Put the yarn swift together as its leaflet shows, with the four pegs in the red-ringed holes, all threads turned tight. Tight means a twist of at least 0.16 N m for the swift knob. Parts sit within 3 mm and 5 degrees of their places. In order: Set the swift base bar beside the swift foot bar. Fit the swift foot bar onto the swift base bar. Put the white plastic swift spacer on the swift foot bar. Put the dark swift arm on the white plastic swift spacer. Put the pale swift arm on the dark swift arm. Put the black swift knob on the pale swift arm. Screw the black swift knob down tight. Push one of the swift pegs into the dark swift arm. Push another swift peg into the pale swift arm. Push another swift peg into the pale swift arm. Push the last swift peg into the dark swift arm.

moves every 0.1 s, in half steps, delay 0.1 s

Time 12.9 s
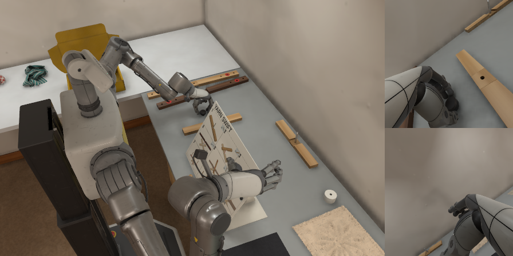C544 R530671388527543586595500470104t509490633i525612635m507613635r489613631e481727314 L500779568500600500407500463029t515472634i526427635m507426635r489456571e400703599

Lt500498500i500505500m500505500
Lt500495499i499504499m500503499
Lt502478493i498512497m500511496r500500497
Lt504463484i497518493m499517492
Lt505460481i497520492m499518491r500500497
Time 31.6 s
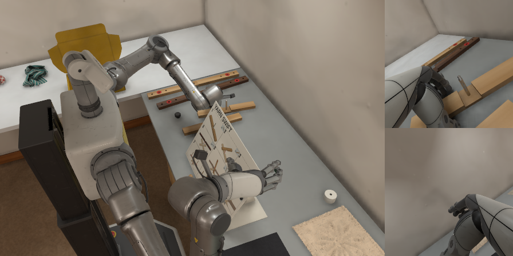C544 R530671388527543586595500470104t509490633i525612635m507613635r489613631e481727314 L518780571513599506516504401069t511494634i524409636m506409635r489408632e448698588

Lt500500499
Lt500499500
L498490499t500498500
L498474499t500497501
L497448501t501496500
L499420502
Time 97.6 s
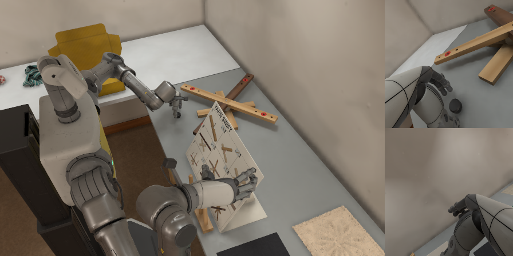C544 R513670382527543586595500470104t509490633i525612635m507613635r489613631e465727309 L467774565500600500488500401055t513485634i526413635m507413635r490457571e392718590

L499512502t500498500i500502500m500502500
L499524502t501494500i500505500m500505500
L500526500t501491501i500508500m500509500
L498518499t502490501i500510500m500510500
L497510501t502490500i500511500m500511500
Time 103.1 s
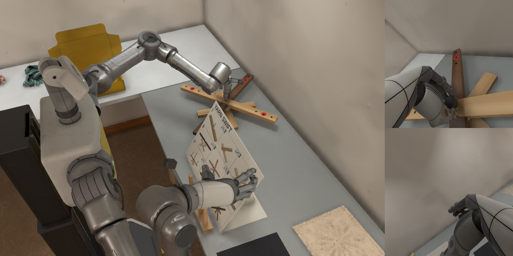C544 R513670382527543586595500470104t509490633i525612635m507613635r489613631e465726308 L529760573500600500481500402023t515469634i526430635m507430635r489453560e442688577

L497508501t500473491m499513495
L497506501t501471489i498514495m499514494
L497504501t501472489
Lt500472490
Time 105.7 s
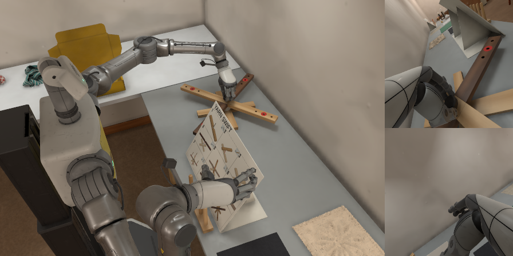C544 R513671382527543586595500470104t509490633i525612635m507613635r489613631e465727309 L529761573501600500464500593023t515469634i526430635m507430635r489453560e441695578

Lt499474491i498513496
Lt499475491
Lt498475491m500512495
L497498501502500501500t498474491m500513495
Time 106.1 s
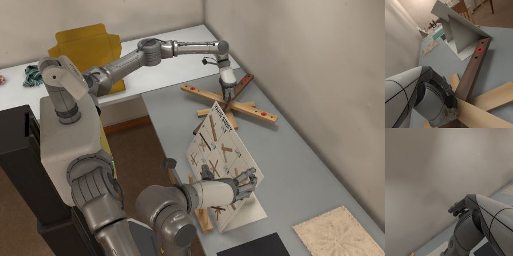C544 R513670382527543586595500470104t509490633i525612635m507613635r489613631e465727309 L529761573500600499468501595023t515469634i526430635m506430635r489453560e442695577

L497496501t499473490i498514495
Lt499473490
Lt499473490
Lt499472490m500514494
Lt499471489i498515495
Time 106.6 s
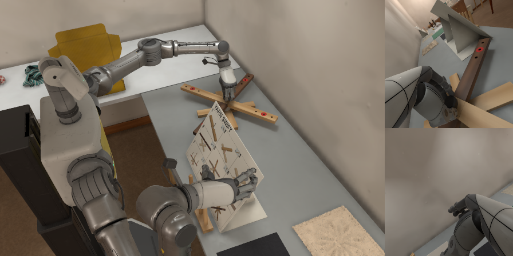C544 R513670382527543586595500470104t509490633i525612635m507613635r489613631e465727309 L529761573500600500468500595023t515469634i526430635m507430635r489453560e442695577

Lt499474491i498513496m500513495
Lt499488497i499506499m499506498
Lt500501500i499500500m499500500
L497498501500498500500i500499500
Lm500499500
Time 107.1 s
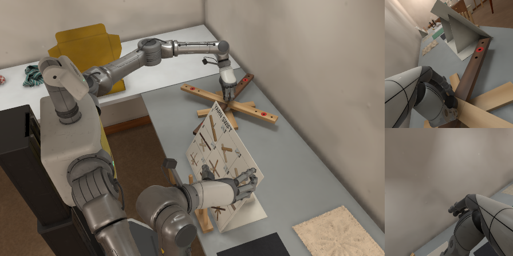C544 R513670382527543586595500470104t509490633i525612635m507613635r489613631e465727309 L529761573500600500468500595026t515471634i526429636m506428636r489453560e442695577

L497500501500466500500t500500499i500499500e471492522
L497500501502422501500t500501500i500498500m500499500
L495498501501406498500t499505500i499495500m500495500r500501502e417458550
L494496499499412497500i499495499r500502505
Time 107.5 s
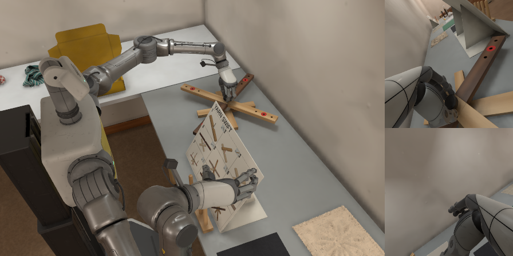C544 R513671382527543586595500470104t509490633i525612635m507613635r489613631e465727309 L529762574499600501436498577029t515472634i526426636m506427636r489453560e430689584

L497498498499418497500t499503500r501503507e459440518
L499500497499426497500i500499500r501502507
L498498496499434497500r500501505
L496498495499438497500r500500503e492478502
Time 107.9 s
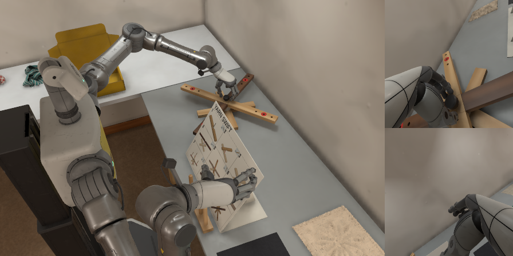C544 R513671382527543586595500470104t509490633i525612635m507613635r489613631e466727308 L529761574499600500404499529038t514476634i526422635m506423636r489457569e424678587

L496500495499434497500i500501500r500500502
L497500493501422498500
L499500497501410498500
L501498498501402498500e536530486
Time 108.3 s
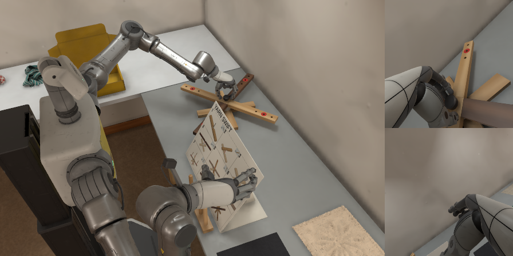C544 R513670382527543586595500470104t509490633i525612635m507613635r489613631e465727309 L529761573499600499403499475037t514476634i526423635m506423636r489457571e423682588

L501500498501394498500
L501498498503390499500e576520462
L499500497502388501500
Re503500499 L499498497502388501500e593520441
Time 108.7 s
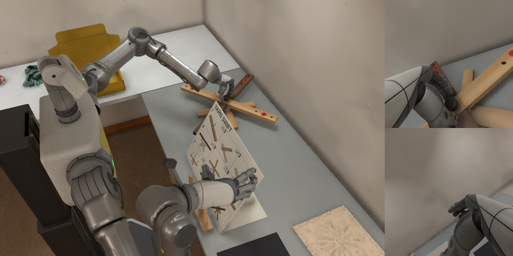C544 R513671382527543586595500470104t509490633i525612635m507613635r489613631e465727309 L529761573501600499449499414037t514476634i526423635m506423636r489457571e436687581

L498500499502388504500
L498498499501390505500
L498498496500394504500e584526424
L496498495501430503500
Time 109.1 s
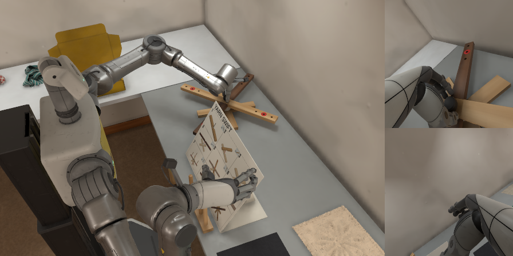C544 R513671382527543586595500470104t509490633i525612635m507613635r489613631e465727309 L530761573501600499528498404037t514476634i526423635m506423636r489457571e453692568

L495498497502472504500
hold
hold
Li500501500m500502499
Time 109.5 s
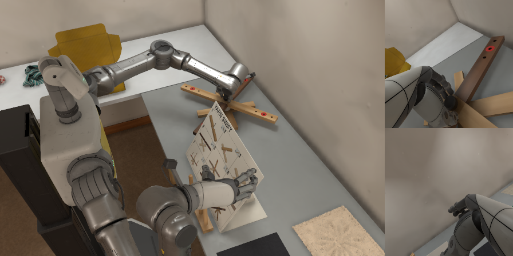C544 R513671382527543586595500470104t509490633i525612635m507613635r489613631e465727309 L529761573500600500549500413037t514476634i526423635m506423636r489457571e456692565

L500498500t501496500i500504500m500506499
Lt501493500i500504500m500505500
L497498501500508500500t501496500i500504500m500504500
L496500502499548497500t500497500i500504500m500499500
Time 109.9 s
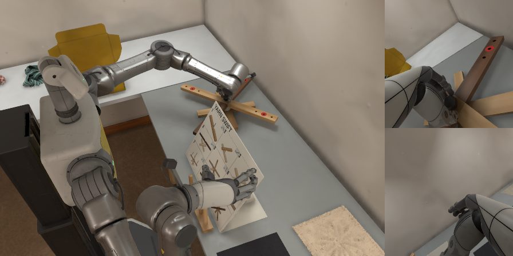C544 R513671382527543586595500470104t509490633i525612635m507613635r489613631e465727309 L530761573500600500548500412030t515472634i526426635m506426635r489457571e456692565

L496500502499588497500t500502500i500505500
L495500501498608499500t500494499i499503499m500504499e430476563
L496500500500612500500t502477493i498509497m500512496r500500498
L496498500498612499500t504462485i498516494m499519492r500500497
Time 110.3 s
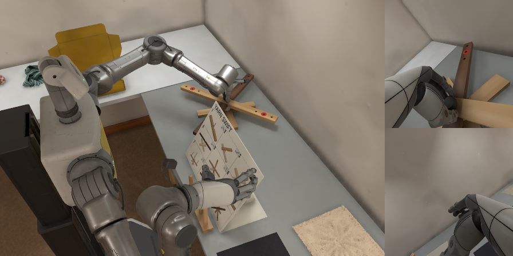C544 R513671382527542586595500470104t509490633i525612635m507613635r489613631e465727309 L530762573500600500486500401026t515471634i525430635m506428635r489457571e442688577

L495498501498612499500t505460482i498519493m499519492r500500497e417478551
L496498502498612499500t505460482i498520493m500520491r500500497
L496498502497612498500t504460482r500500497
L496498502497610498500t504461482r500500497e450474522
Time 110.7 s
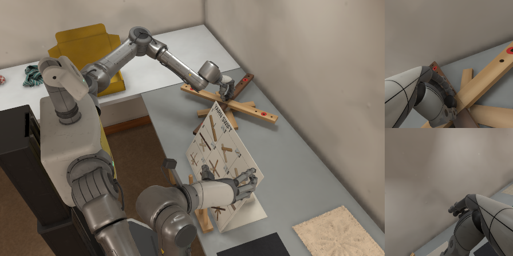C544 R513670382527542586595500470104t509490633i525612635m507613635r489613631e465727309 L529762572498600501418499443022t515469634i527431635m507429635r489457567e426684587

L496500502497606498500t504464485i496517495m498518493r500499497e481452505
L496498502497588498500t503467487i496515495m498517494r500499497
L498498503499568497500t503470488i497514495m499515494r500499497
L500498504499556497500t502473490i497514495m500514494
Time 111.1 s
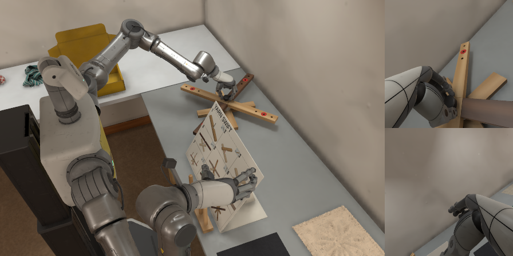C544 R513671382527542586595500470104t509490633i525612635m507613635r489613631e465727309 L529762573499600500401499510023t515469634i526430635m506429635r489456563e424675586

L500498504500556500500t502474491i498512496m500513495r500499498e514526496
L501498503499566502500t502475491e513576501
Re500500500 L501498503499576502500t502475491m500512495r500498499e522600494
L498498503497586501500t502473490m500513495
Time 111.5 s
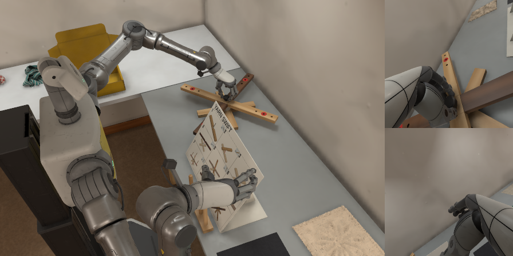C544 R513670382527542586595500470104t509490633i525612635m507613635r489613631e465727309 L529762573499600501415499553023t515469634i526430635m506429635r489455561e427686586

L499500502497598501500t503471489i497514495m500514494
L500500500497594501500t503469488i497516495m499516494
L499498497498556499500t503467487m499517493
L499498497500520500500t503467487i497517495
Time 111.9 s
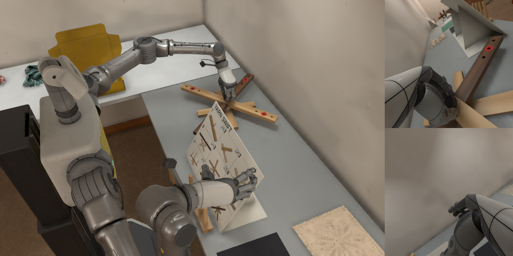C544 R513671382527543586595500470104t509490633i525612635m507613635r489613631e465727309 L529762573500600500464500593023t515469634i526430635m506429635r489453560e441696578

Lt503467487
Lt503468487i497516494m500516493
L498498499t502478493i498510497m500511496
Lt500495499i500502499m500503499
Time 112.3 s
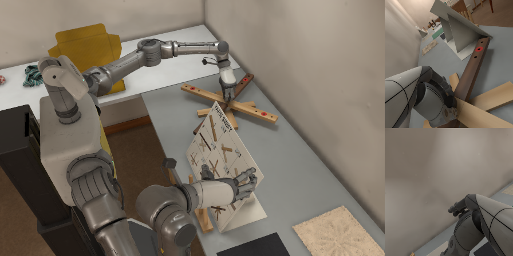C544 R513670382527543586595500470104t509490633i525612635m507613635r489613631e465727309 L529762573500600500468500595023t515469634i525430635m506429635r489453560e442696577

L498498499500498500500t500501500i501500500m500499500
Li500499500
L497498501500486500500m500499500
L497498501500446500500t500500499i500499500m500499500
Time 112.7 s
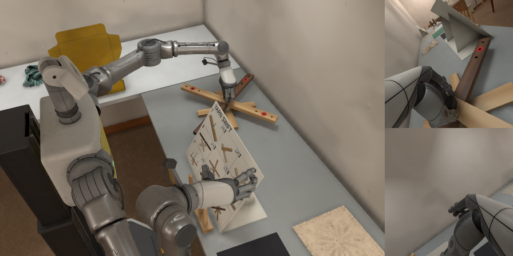C544 R513671382527543586595500470104t509490633i525612635m507613635r489613631e465727309 L529762573500600500463500593027t515472634i526429635m506428635r489453560e441695578

L497498501500410500500t500502500i500496500m500496500e416470552
L496496500499404497500t499505500i500494500m500495500r500502504
Re503500502 L497496498499412497500r500501505e451432524
L499496497499422497500t500502500i500498500m501499500r500501506e483412506
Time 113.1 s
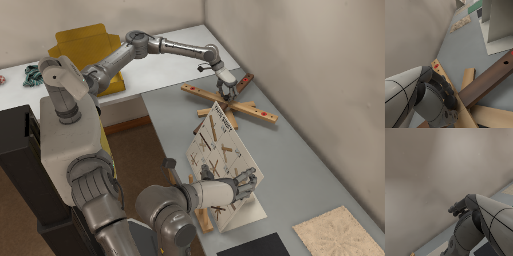C544 R513670382527543586595500470104t509490633i525612635m507613635r489613631e465727308 L529762573499600501419499558035t514475634i526424635m506423635r489455563e428690586

L498498499499432497500m501500500r500501506
L496498500499440497500
L495500497499442497500r500501504e491496504
L497500498501432498500r500501502
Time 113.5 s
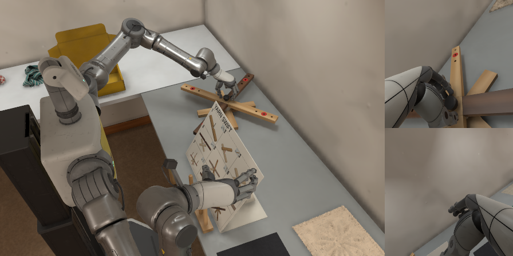C544 R513670382527543586595500470104t509490633i525612635m507613635r489613631e466727309 L529761573499600499400499507037t514476634i526423635m507423635r489456570e424676587

L498500499501418498500
L500498500501406498500e523534493
L502498501501396498500
L503496499503390499500
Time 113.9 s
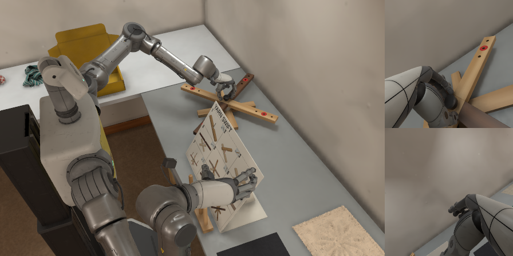C544 R513670382527543586595500470104t509490633i525612635m507613635r489613631e465727309 L529762573499600499413499452037t514476634i526423635m507423635r489457571e424681587

L500498500502390501500e582518456
L498498499502388501500
L498498499503388502500
L498498499502388504500e595526431
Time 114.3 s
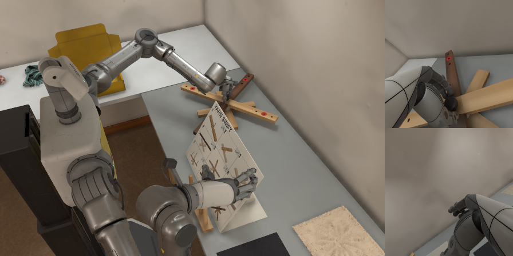C544 R513670382527543586595500470104t509490633i525612635m507613635r489613631e466727309 L530762573502600499486499401037t514476634i526423635m507423635r489457571e443687577

L498498499501388505500
L499498497502406504500
L496500495501448503500
L494498499501484503500
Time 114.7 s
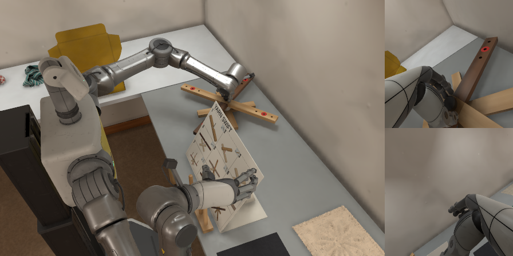C544 R513671382527543586595500470104t509490633i525612635m507613635r489613631e466727309 L530762573501600500546499411037t514476634i526423635m507423635r489457571e454691567

hold
L497498501
Lt500499500i500503500m500502500
Lt501495500i500505500m500505500
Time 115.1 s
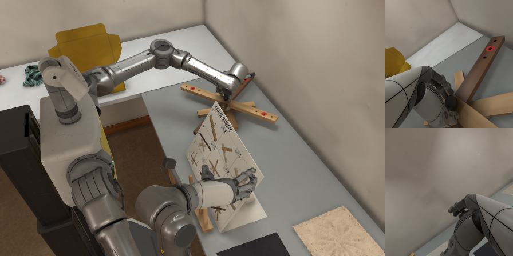C544 R513670382527543586595500470104t509490633i525612635m507613635r489613631e466727309 L530762573500600500548500413036t514476634i526423635m507423635r489457571e456691565

Lt501492500i500505500
L497498501500502500500t500497500i500505500m500505500
L497498501500518500500t500498501i500505500m500499500e494490506
L497500501500560500500t501490498i499506499m500506498r500500499
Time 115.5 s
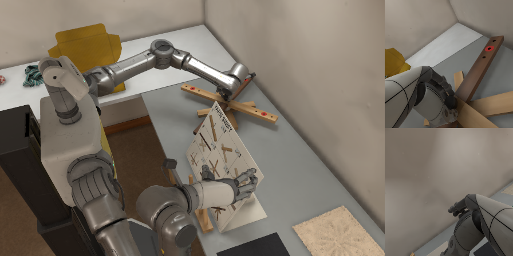C544 R513671382527543586595500470104t509490633i525612635m507613635r489613631e466727309 L530762573500600500544500410027t515471634i526428636m507427636r489457571e456690566

L497500501498596499500t503473491i498512496m499513495r500500497
L495500501498610499500t505461482i497519493m499520491r500500497e425478565
L493500503498612499500t504461482i497519493r500500497
L495500501498612499500t505460482i497521493m499522491r500500497e415480557
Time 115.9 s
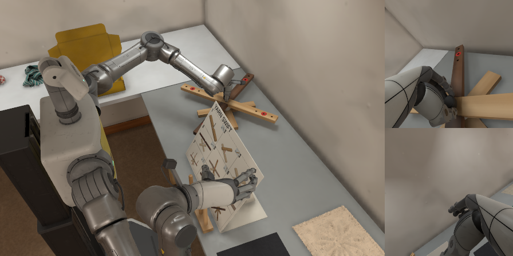C544 R513670382527542586595500470104t509490633i525612635m507613635r489613631e466727309 L530762573499600500480500402023t516468634i526430635m506428635r489457568e445687575

L496500502498612499500t504462482m499521491r500500497
L495500504498610499500t504464484i497519493m500520492r500500497
L495500504497610498500t503467486i497516494m501517493r500499497e439480529
L495502504497610498500t502472489i497513495m500515494r500499497
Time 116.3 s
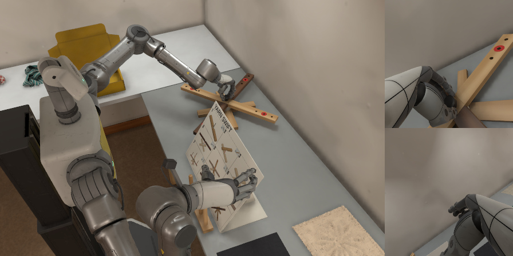C544 R513670382527542586595500470104t509490633i525612635m507613635r489613631e465727309 L529762573499600501414499448022t515468634i526431635m506429635r489456564e429683585

L495502504497602498500t502476492i498511497m499513496r500499497e491452499
L497500505498580499500t501477492i498511497m500512496r500499498
L499500506499562497500t501477493
L499500506498554499500t501478493i498511497r499498499e515508495
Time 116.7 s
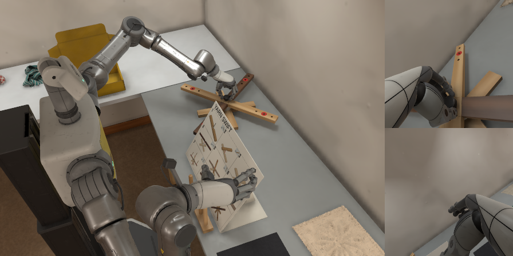C544 R513671382527543586595500470104t509490633i525612635m507613635r489613631e466727309 L529762573500600500402500518023t515469634i527431635m507429635r489455561e426672585

L500500504500556500500t501477493e507554504
L501500503500568500500t501477492e510586503
L500500504499578502500t502475492e526596492
L500502504497586501500t502474491
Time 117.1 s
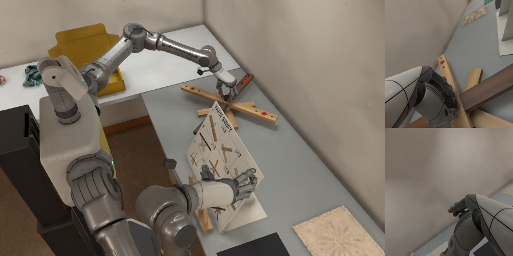C544 R513670382527542586595500470104t509490633i525612635m507613635r489613631e466727309 L529762573500600501417500556023t515469634i527431635m507429635r488453560e426682586

L499502502499600502500t502473491i497512496m499513495
L498500499497588501500t502474491
L498500499497548501500t502474491
Lt502473490
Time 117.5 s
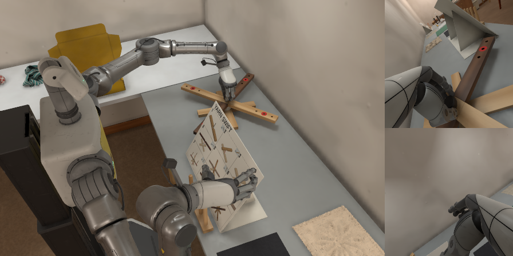C544 R513671382527543586595500470104t509490633i525612635m507613635r489613631e466727309 L529762574501600500467501594023t515469634i526431635m506429635r488453560e442695577

Lt502472490
Lt502472490i498513496m500514495
Lt501484496i499507498m500508498
Lt500499500i500501500m500501500
Lt500501500i500499500m500499500
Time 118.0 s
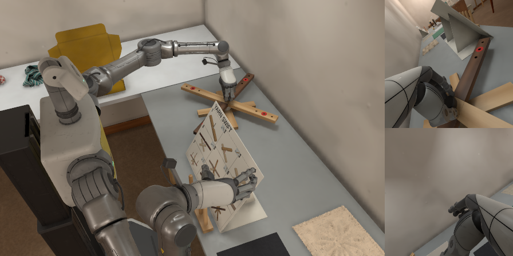C544 R513670382527543586595500470104t509490633i525612635m507613635r489613631e466727309 L529762574500600500467500594024t515470634i527430635m506429636r488453560e442695577

hold
L500500500500478500500t500500499i499499500m500499500e484492511
L499498502500436500500i499499500m500499500
L495498501500408500500t500503500i500495500m500496500
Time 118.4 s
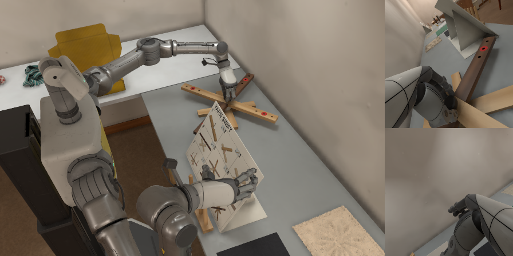C544 R513671382527542586595500470104t509490633i525612635m507613635r489613631e466727309 L530762574499600500448499585028t515472634i526428636m506427636r488453560e436693581

L493496500501408498500t499505500i500493500m500496500r500502505e429452542
L497496498499416497500t499504501r501503507e454436522
L499498497499424497500i499498500r501503507
L498498499499432497500m501499500r500501506
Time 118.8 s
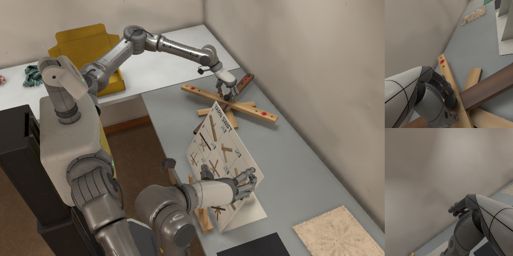C544 R513670382527543586595500470104t509490633i525612635m507613635r489613631e466727309 L529762574498600500407498538038t514476634i526422636m506423636r489456567e425681587

L497496498499438497500t500499500i500501500r500500504e489472503
L496498495499436497500
L498498496501426498500r500500501
L498500499501414498500e507534500
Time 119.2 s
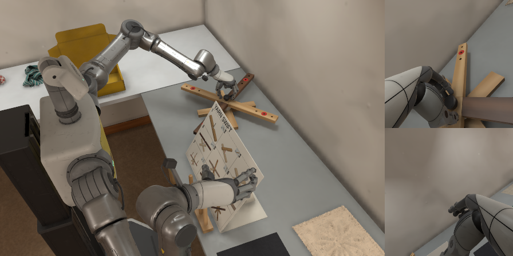C544 R513670382527543586595500470104t509490633i525612635m507613635r489613631e466727309 L529762573498600499401498489037t514476635i526422636m507423636r489456571e423680588

L502500501502404497500
L502498501501394498500e550530478
L501498498501390498500
L501496498502388501500e587518456
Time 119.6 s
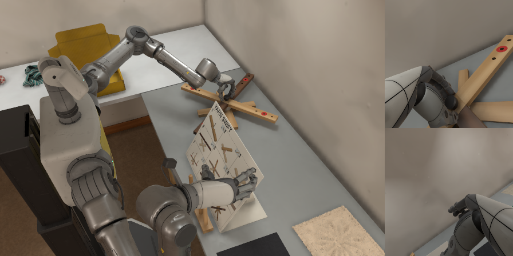C544 R513670382527543586595500470104t509490633i525612635m507613635r489613631e466727309 L530762574501600498436499423037t514476635i526422636m507423636r489456571e431686584

L499498497503388502500
L499496497502388504500e594522435
L498498499502388504500
L498496499502388504500e588526422
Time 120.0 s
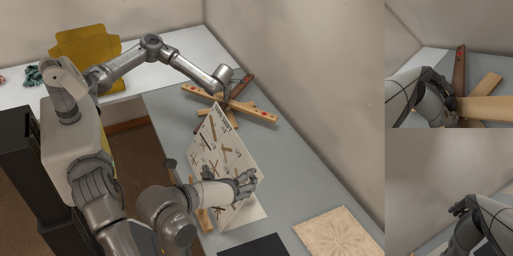C544 R513671382527543586595500470104t509490633i525612635m507613635r489613631e466727309 L530762574502600499513499401037t514476635i526422636m507423636r489456571e448690572

L497498498501418503500
L497498498501462503500
hold
L496498500
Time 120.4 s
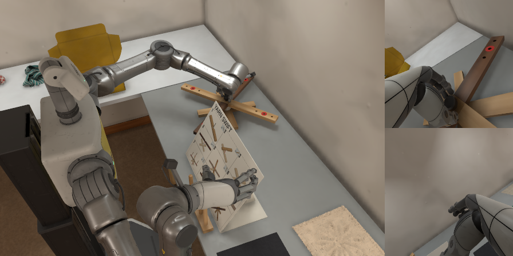C544 R513671382527543586595500470104t509490633i525612635m507613635r489613631e466727309 L530762574501600500549499413037t514476635i526422636m507423636r489456571e456693565

Lt500498500i500501500m500501500
Lt501495500i500505500m500504500
Lt501494500i500506500m500506500
Lt501494500i500506500m500506500
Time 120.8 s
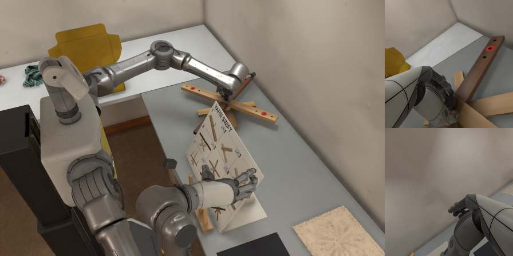C544 R513671382527543586595500470104t509490633i525612635m507613635r489613631e466727309 L530762573500600500549500413029t515472635i526427636m507426636r489456571e456693565

L497498501500502500500t501495500i500505500m500506500
L497500501500530500500t501483495i499508498m499508497r500500499
L497500501500574500500t503469488i497515495m499514493r500500497e456480543
L496500502498602499500t504467486i497516494m499515492
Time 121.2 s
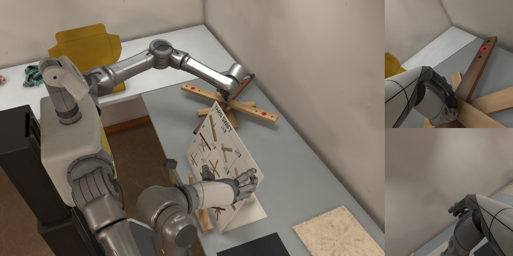C544 R513671382527542586595500470104t509490633i525612635m507613635r489613631e466727309 L530762573500600500534500406024t515469634i526429636m507428636r489456570e455692566

L496500502498610499500t503471489i498514495m500513494r500500497
L496500502498612499500t503472489r500500497e419480561
L496498502498612499500t503469488i498515495m500514494r500500497
L496498502499612497500t503469488r500499497e420480545
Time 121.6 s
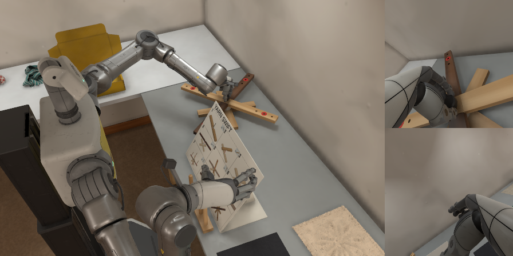C544 R513670382527542586595500470104t509490633i525612635m507613635r489613631e466727309 L530762573499600500446499416023t515469634i526430635m507429635r489456566e435686582

L496500502499612497500t503470488r500499497
L496500502498610499500t502470488i498514495m499513494r500499497
L496500502496608500500t502471489m499513495r500499497e471464510
L498500503497596498500t502472489
